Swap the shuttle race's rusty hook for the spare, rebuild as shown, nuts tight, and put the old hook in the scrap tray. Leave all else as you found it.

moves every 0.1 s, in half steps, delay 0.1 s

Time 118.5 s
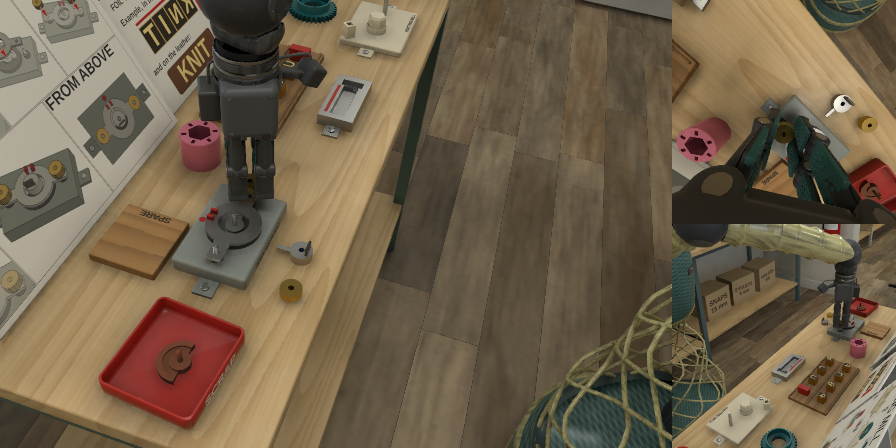C547 R483625384500600500518500402021e549524474

R501508498
hold
hold
R503502500500544500500e501494496
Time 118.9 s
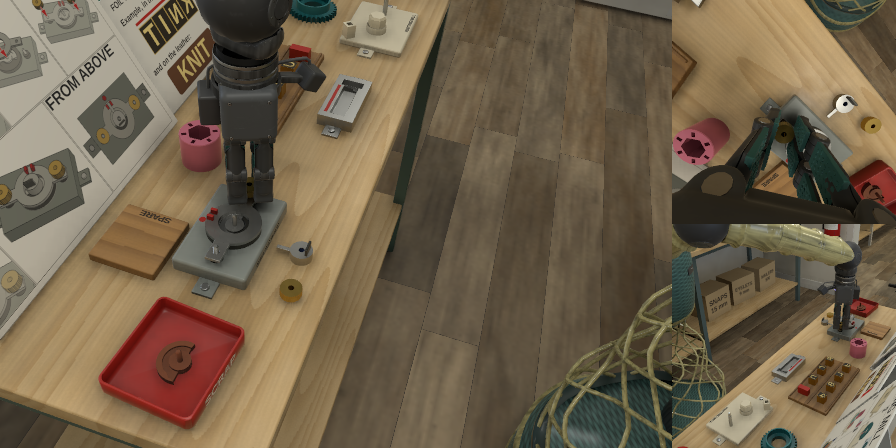C547 R483626384500600500518500402021e549524474

R503502500500588500500
R503502500502604501500e505472479
R503502500502606501500
R503502500500606500500
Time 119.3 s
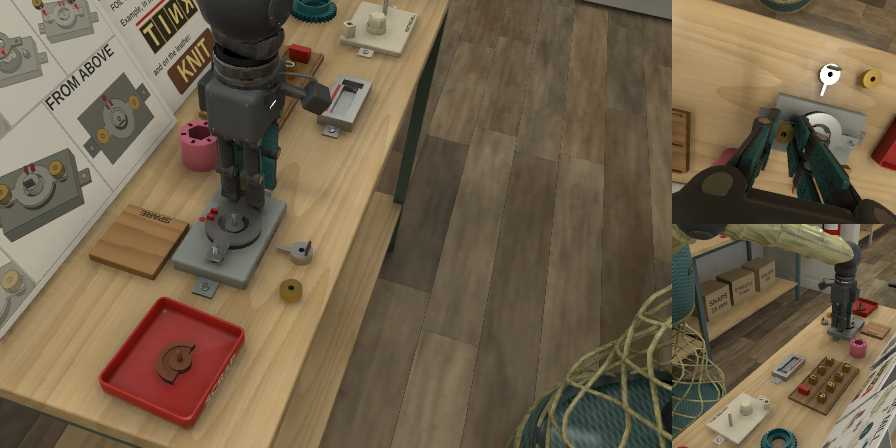C547 R483626384500600500448500415021e550519471

R503502500501604498500e506466472
R503502500501606498500
R503502500503608500500e508464466
R503502500503608500500
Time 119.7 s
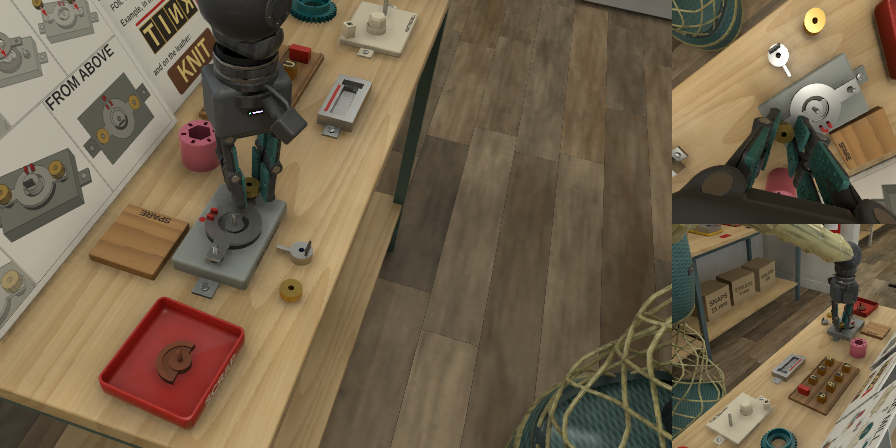C547 R483626384500600500402500479021e552511464

R503502500501610498500
R503502500500610500500e510458453
R503502500503610500500
R503502500503610500500e510460445
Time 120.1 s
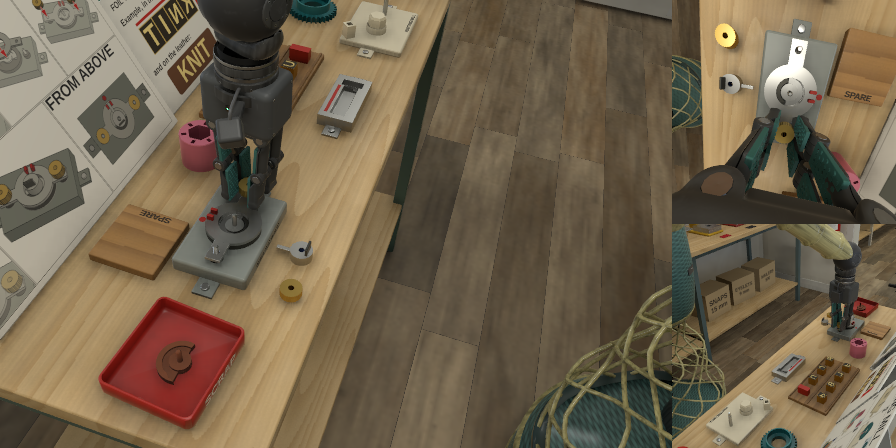C547 R483626384500600499413500550021e554504457

R501502498503610500500
R503502500501608498500
R503502500502610501500
R503502500503610500500e517464426
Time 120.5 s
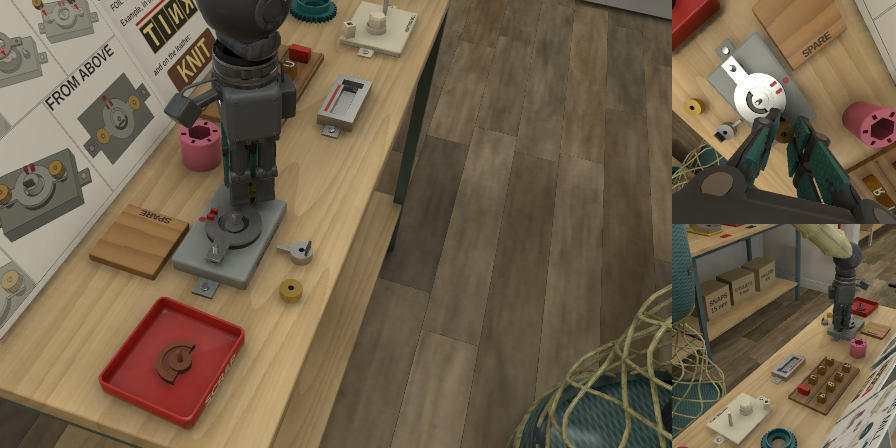C547 R483626384500600499489501599021e557493440

R501500498503608500500
R503500500503608500500
R501500498503610500500e516476420
R501500498503608500500
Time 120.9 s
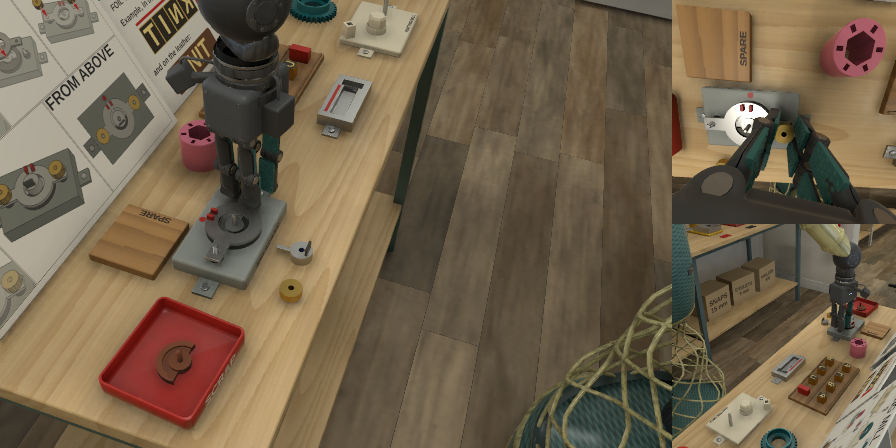C547 R483626384500600500559500581021e560487428

R500500500501608498500
R501500498503608500500
R501500498503606500500e518492414
R501500498503606500500
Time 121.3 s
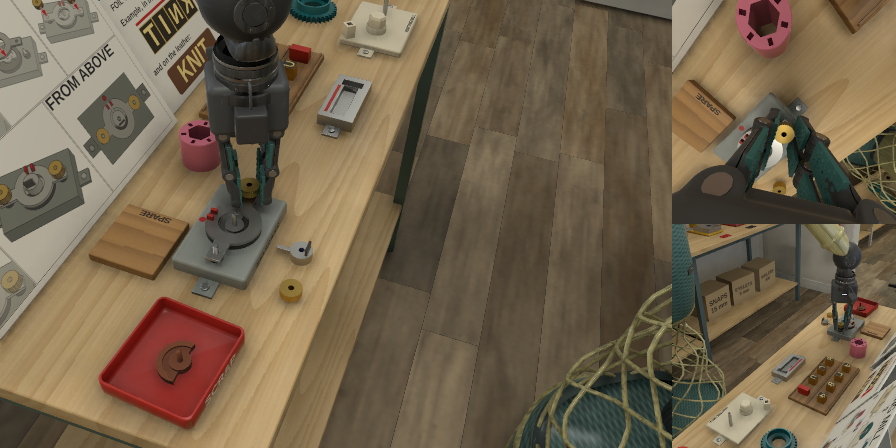C547 R483626384500600500600500501021e565484406

R500500500503608500512
R500500500503574500500e512502442
R501500498502524501500
R500500503500470500500
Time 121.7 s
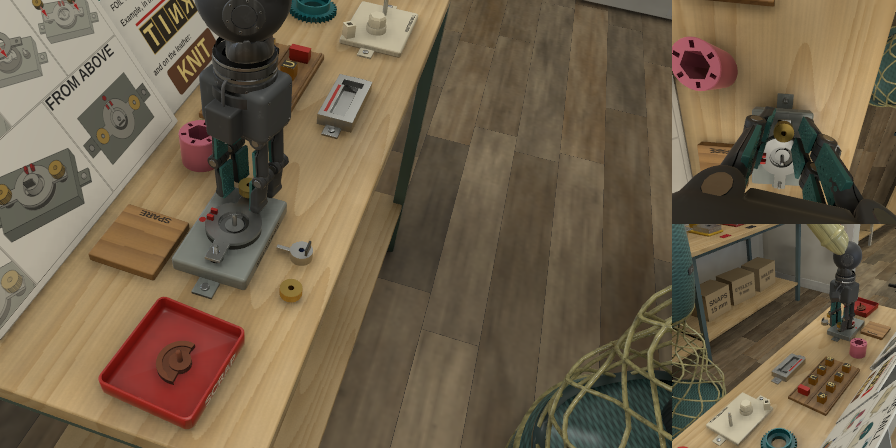C547 R483626383500600500586500450033e567484395

R502500501500420500500
R500500500500396500500
R500500500500392500500e480506585
R500500500498394499500
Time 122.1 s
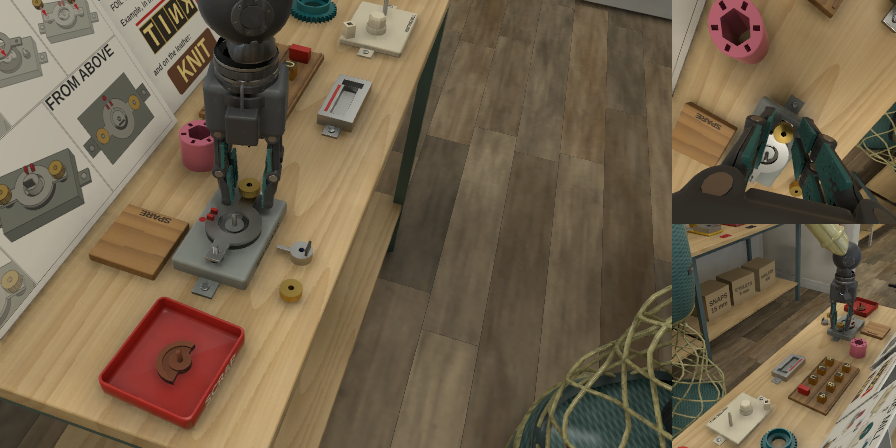C547 R483626384500600500600500507033e565483404

R500500500498392499500
R500498500500392500500e481518580
R501498498500392500500
R501500498498394499500
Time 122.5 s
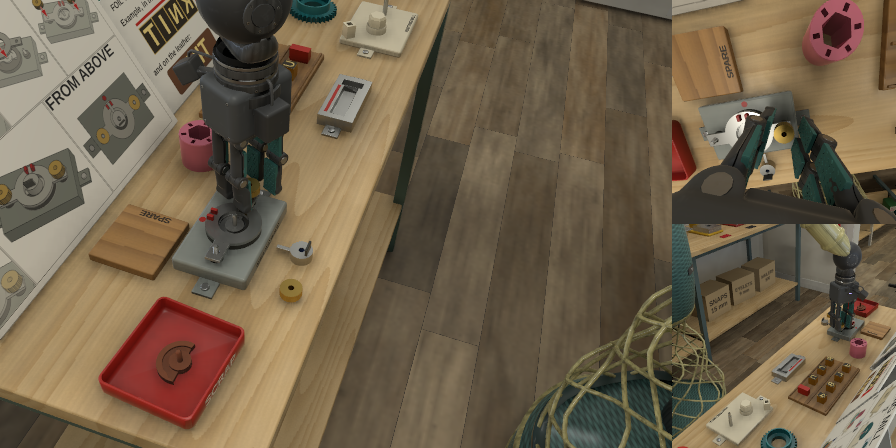C547 R483626384500600500562500579033e561486423

R500500500498394499500e481532577
R500500500500394500500
R500500500500394500500e483536571
R501500498500392500500
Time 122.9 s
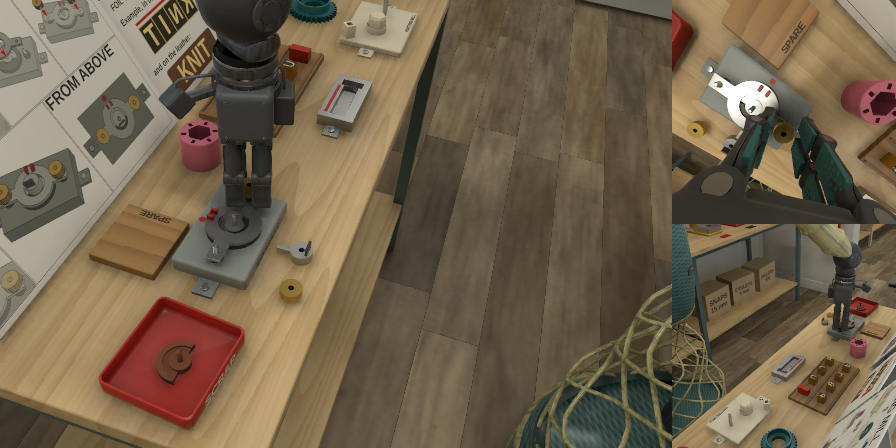C547 R483626384500600500484500599033e558492439

R500500500498392499500
R501500498498392499500e485546561
R501500498500392500500
R501500498500394500500e486544549
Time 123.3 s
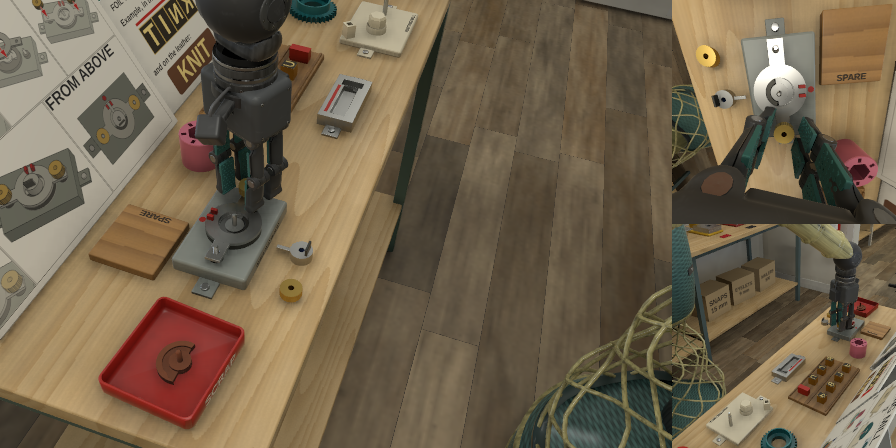C547 R483626384500600500411500546033e554504456

R501500498498394499500
R500500500498392499500
R500500500500394500500e490540537
R501500498500392500500
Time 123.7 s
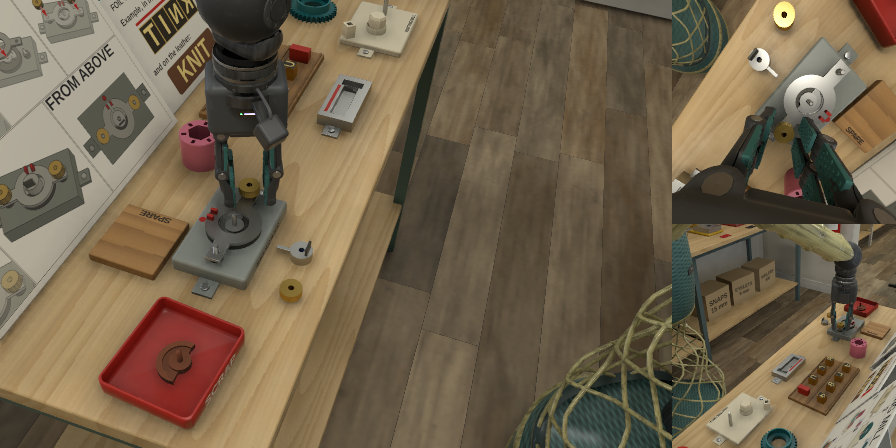C547 R483626384500600500403500475033e552510463

R501500498498392499500
R501500498498394499500e492538529
R501498498500398500500
R500500500500398500500e495532524
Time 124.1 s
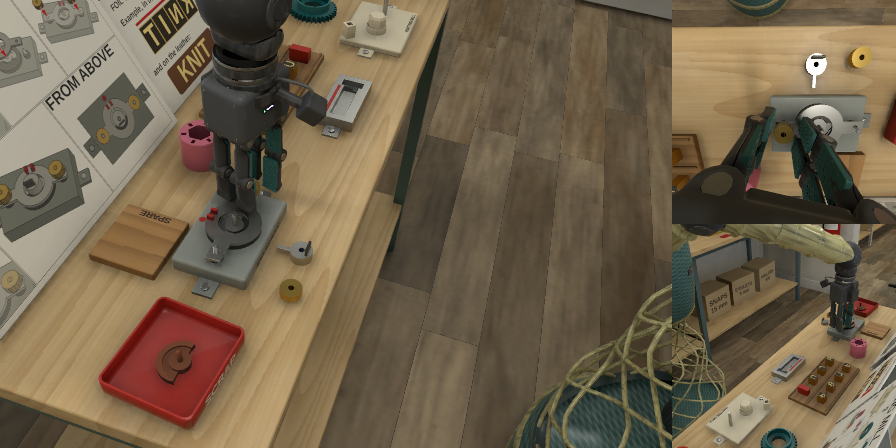C547 R483626384500600500460501408033e549520472

R500500497498398499500
R500502500498420499467
R500500500500460500500
R501498498500486500500
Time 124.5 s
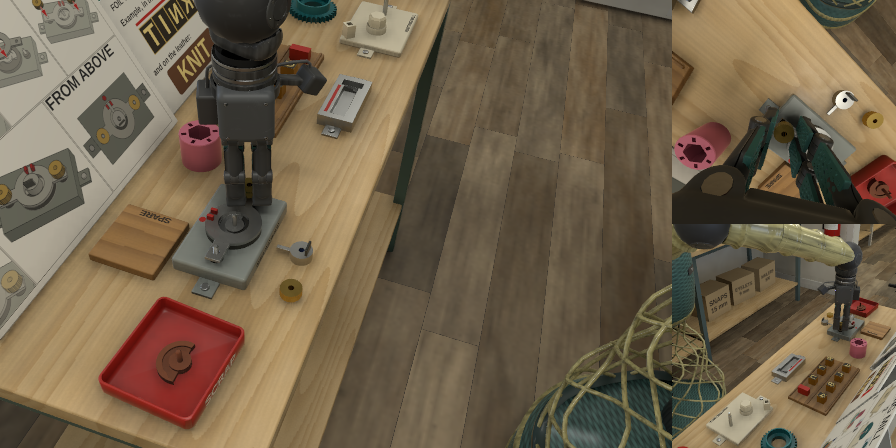C547 R483626384500600500515500401022e549525474

R501498498
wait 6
R502498497
hold
hold
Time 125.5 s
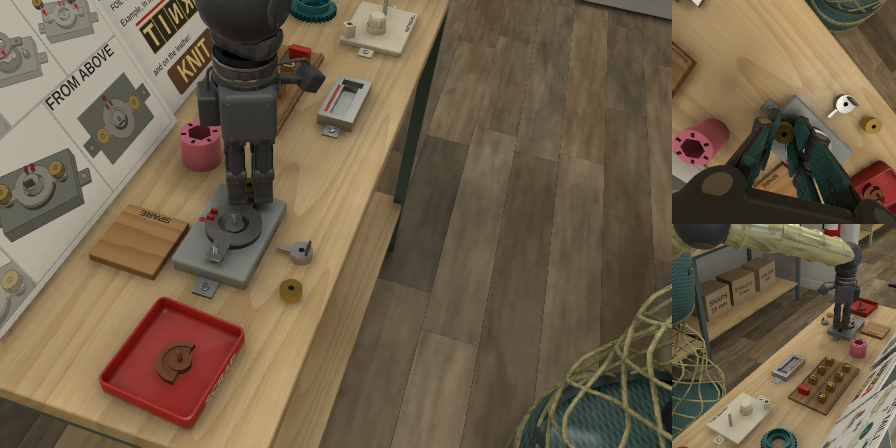C547 R483626384500600500517500402021e549525474

R502498497500544500500e502492497
R502498497500588500500
R502498497500604500500e506472482
R502498497502604501500
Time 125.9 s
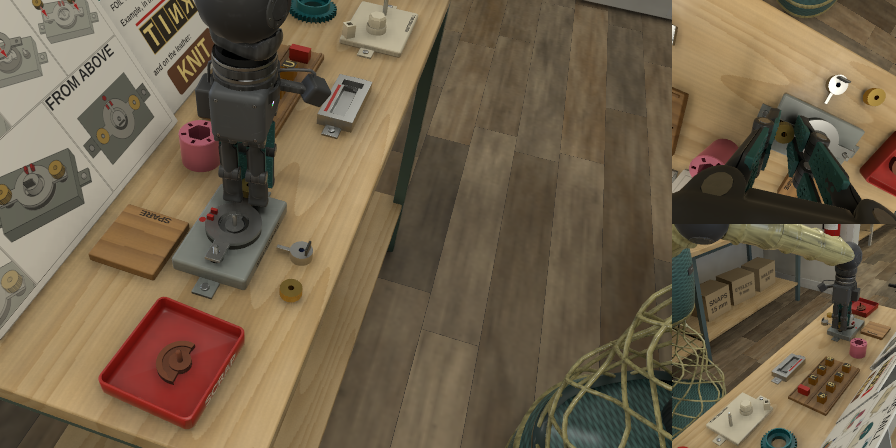C547 R483626384501600500466500406021e549521472

R502498497502606501500e506468478
R502498497502606501500
R502498497502606501500
R502498497502608501500e509462467
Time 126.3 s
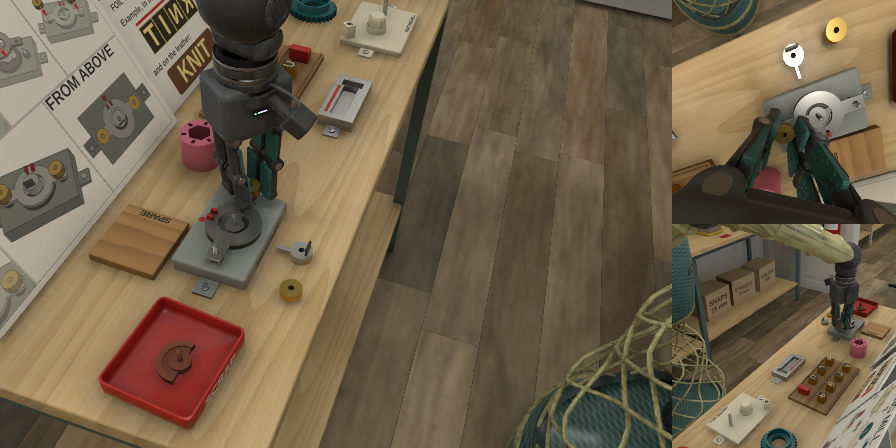C547 R483626384500600500413500450021e550516468

R502498497502610501500
R501498498500610500500
R502498497502608501500e510458455
R502498497503608500500
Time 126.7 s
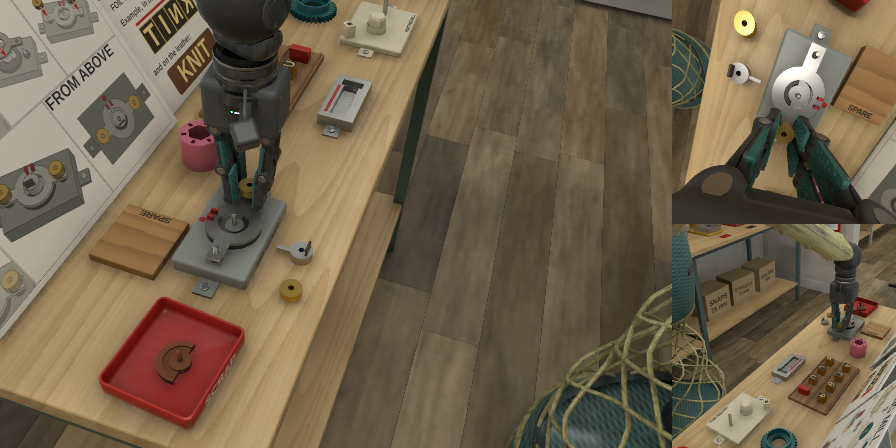C547 R483626384500600500405500531021e553507460

R502498497500610500500
R502498497502610501500e515456442
R501498498503608500500
R501496498500608500500
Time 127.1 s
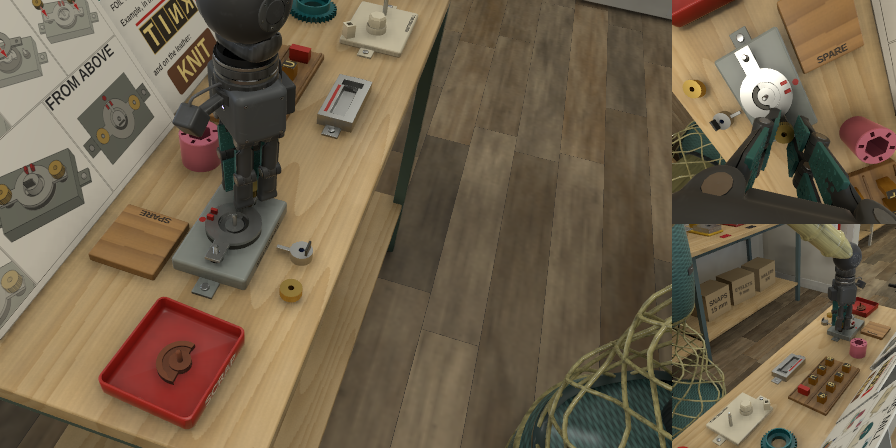C547 R483626384500600500469500595021e556496446

R501496498502610501500e517462429
R501496498503608500500
R501496498500608500500
R501496498502610501500
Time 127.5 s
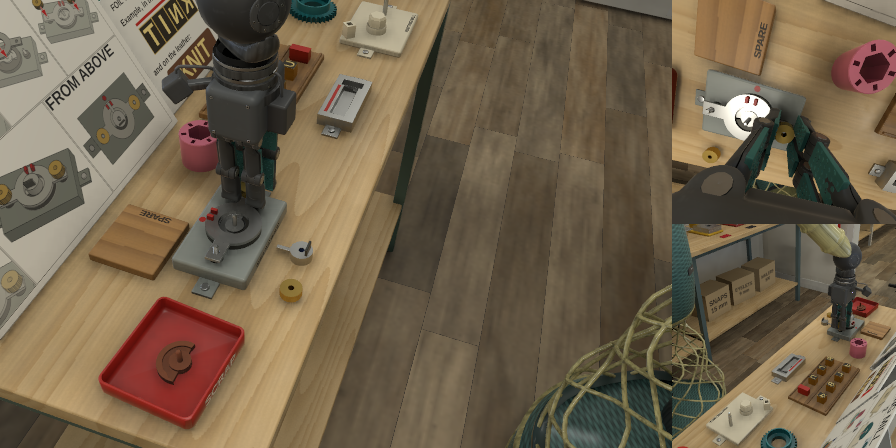C547 R483626384500600499540500591021e559490434

R501496498503608500500e518476417
R501496498503608500500
R501496498503608500500e518484417
R501496498503608500500
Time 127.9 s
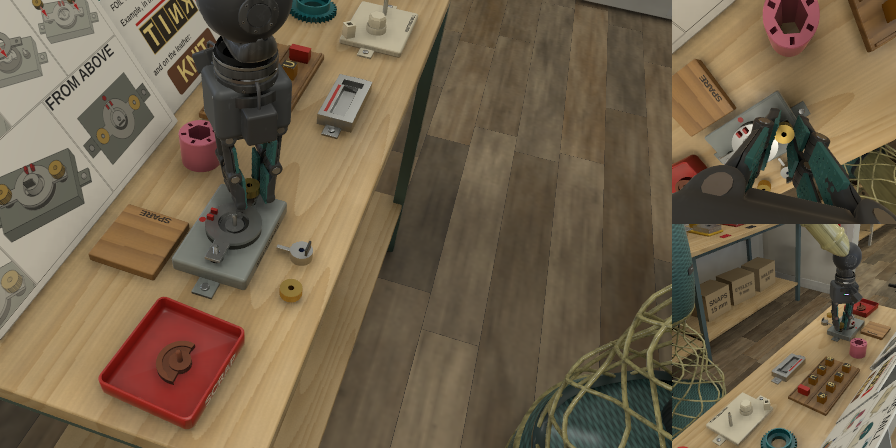C547 R483626384500600500598500521021e563484412

R501496498503608500500
R501496498503606500512e520500415
R501496498503574500500
hold
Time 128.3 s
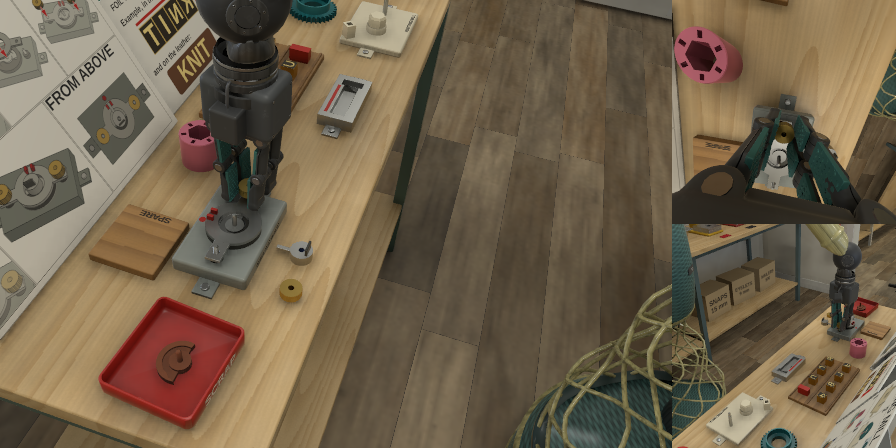C547 R483626384500600500589500454021e566483399

R501496498500470500500
R501496498500420500500
R501496498500394500500
R502500501500390500500e481506587
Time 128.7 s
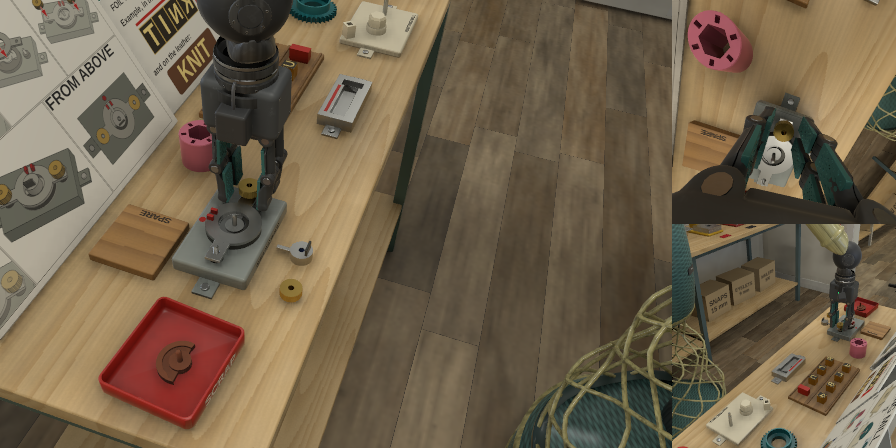C547 R483626383500600500599500486033e566483401

R502502501500392497500
R500500500500392497500
R498500499500392500500e480520582
R501500498500394500500
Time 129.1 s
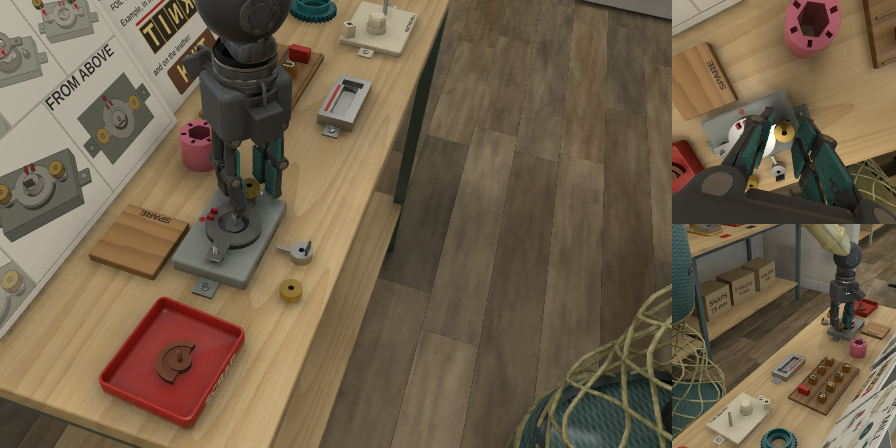C547 R483626383501600501577499564033e562485419

R502500501498394499500
R500500500498394499500e481532580
R500500500498392499500
R500500500498394499500
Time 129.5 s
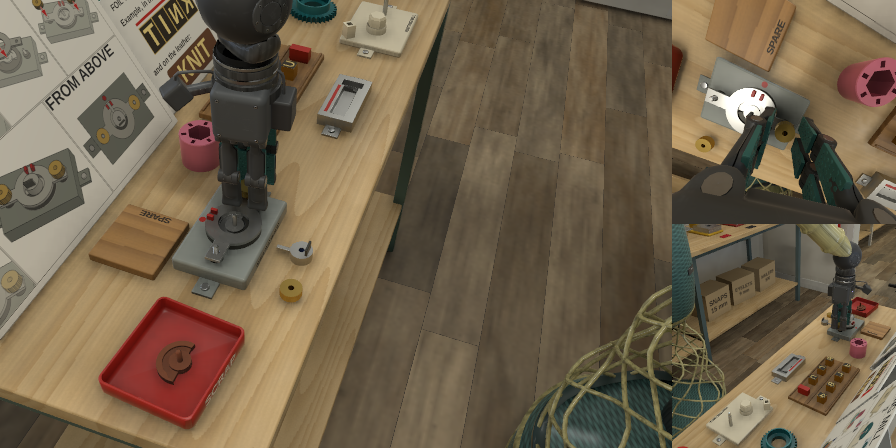C547 R483626384500600500494500600033e557493441

R501500498498394499500e485540565
R501500498500392500500
R500500500500392500500e485544558
R501498498498392499500
